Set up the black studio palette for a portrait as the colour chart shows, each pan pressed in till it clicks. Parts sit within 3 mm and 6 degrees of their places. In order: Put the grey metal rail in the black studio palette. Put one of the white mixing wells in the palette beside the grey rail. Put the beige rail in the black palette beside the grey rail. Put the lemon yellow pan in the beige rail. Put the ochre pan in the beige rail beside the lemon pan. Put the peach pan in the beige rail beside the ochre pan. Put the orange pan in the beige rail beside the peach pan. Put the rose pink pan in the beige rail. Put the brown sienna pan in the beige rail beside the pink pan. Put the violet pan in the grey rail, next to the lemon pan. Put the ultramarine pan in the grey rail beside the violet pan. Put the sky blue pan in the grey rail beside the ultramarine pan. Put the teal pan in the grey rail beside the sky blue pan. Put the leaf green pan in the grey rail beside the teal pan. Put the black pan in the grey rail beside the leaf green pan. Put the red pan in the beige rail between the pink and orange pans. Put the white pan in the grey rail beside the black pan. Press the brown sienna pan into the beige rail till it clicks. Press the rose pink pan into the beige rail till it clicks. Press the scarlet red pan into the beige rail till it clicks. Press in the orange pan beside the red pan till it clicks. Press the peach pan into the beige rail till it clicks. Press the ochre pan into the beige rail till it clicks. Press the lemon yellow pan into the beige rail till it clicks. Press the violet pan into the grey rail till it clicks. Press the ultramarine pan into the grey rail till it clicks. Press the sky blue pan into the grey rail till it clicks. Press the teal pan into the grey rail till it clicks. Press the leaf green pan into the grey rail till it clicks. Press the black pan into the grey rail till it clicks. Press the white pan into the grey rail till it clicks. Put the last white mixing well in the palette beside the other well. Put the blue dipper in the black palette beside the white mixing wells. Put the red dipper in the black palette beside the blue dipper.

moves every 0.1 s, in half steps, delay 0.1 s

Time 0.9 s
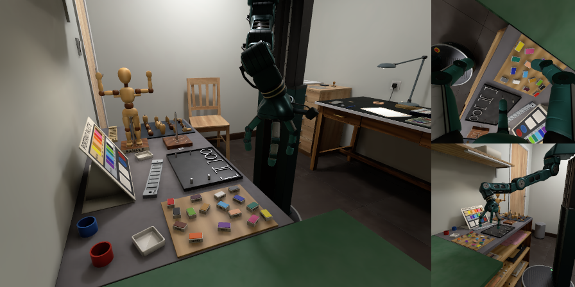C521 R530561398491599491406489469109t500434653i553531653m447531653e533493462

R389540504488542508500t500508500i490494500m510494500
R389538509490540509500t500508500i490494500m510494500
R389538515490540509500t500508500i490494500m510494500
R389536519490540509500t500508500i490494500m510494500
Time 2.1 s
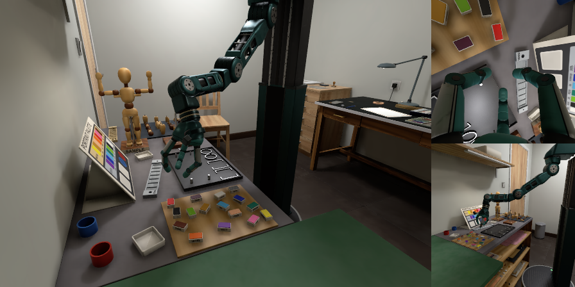C521 R464581417464593489420476555038t500469652i522513651m478513651e509514486

R408522565490540509500t500503501
R415520565490538509500t500503500i499500500m501500500
R431516557492530508500t500516494i482490490m518489490
R452512545493522506500t500501501i503502501m498501501
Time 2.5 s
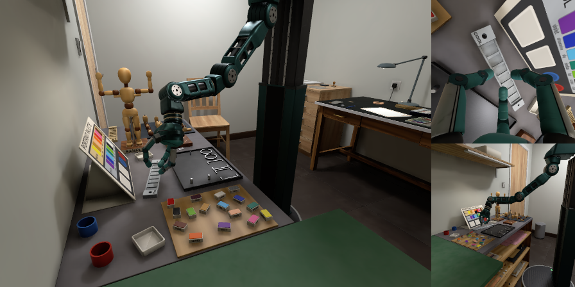C521 R446586430457590493439477576023t500476650i516509649m484509649e506519495

R474504526496512505500t500496502m492505503
R491502511499506502500i512507505
hold
hold
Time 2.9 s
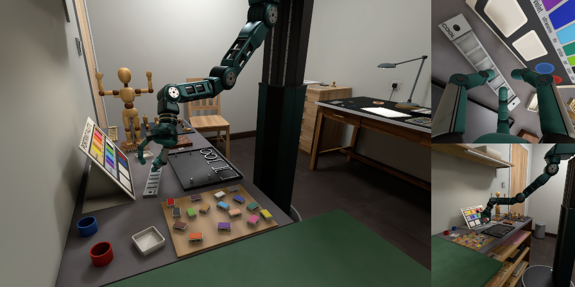C521 R443586434455589494444477580037t500473652i523513652m477513652e506520497

hold
hold
R500500500
hold
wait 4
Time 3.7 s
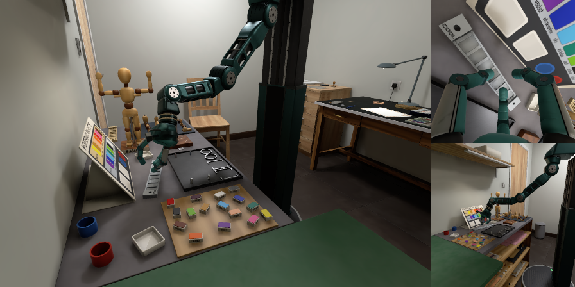C521 R443586433455589494444477580038t500472652i524514652m476514652e506520497

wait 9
R502516496
R504532495
R504534495
R502526496t500502500i498499500m502499500
